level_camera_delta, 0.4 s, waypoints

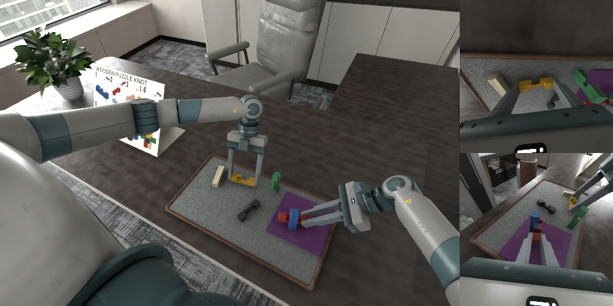R 179 697 385, -76 63 12, 16 0 99, 21. L -5 712 564, -14 90 -41, 94 -1 -34, 87. Base. Camera 746, -5 72 70, 100 8 0

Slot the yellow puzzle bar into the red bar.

R500501500500500499490 L521435477502527453490 B500500500
